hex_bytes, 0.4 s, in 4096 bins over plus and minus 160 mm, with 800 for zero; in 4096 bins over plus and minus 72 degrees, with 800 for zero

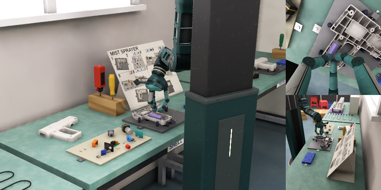R 62 593 1665, 0 100 0, 62 0 78, 10, tips 0 -11 153, 11 6 153, -14 8 153. Base. Camera 674, 0 30 95, 100 0 0

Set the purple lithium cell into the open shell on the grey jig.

800800800800800800FA38008008008008008008387DA802800800800
